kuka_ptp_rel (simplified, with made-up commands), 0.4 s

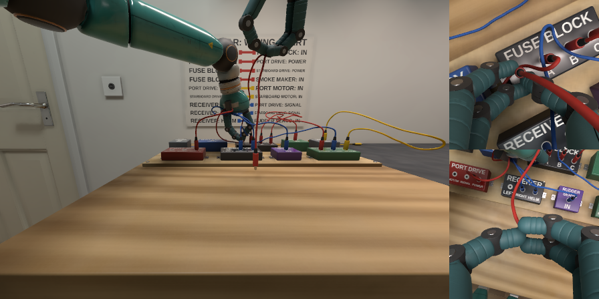R joints 141 66 -83 111 100 -80 151, 507 -77 236, 41 14 -90, 28 -96 -2, 0, tips 0 -7 129, 12 3 130, -12 3 131. L joints 119 29 -82 58 -89 64 -63, 683 -55 59, 33 -25 -91, -49 -87 6, 0, tips 0 4 143, 12 -14 146, -12 1 144. Torso joints 395. Base. Head 0 13. Camera 190 0 124, 98 0 -22, 0 -100 0

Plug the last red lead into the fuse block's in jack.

L: PTP_REL {A1 0.02, A2 0.34, A3 -0.08, A4 0.90, A5 -0.20, A6 -0.05, A7 0.63}
